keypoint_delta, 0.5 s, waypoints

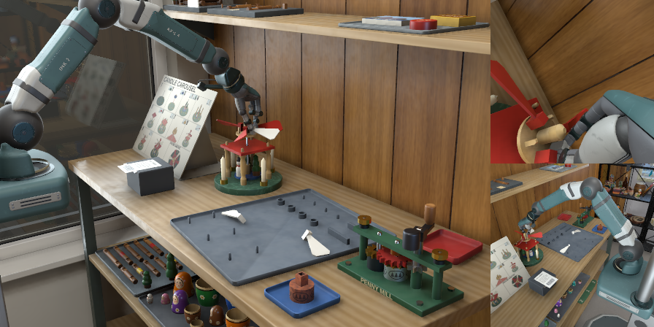R 10 447 1729, 17 98 -11, 65 -3 76, 1, tips 15 36 124, 16 57 125, 7 45 63. Base. Camera 637, -1 31 95, 100 3 0

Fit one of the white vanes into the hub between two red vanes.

R500500500494501494505501507t500494500i499506500m500500500 B500500500
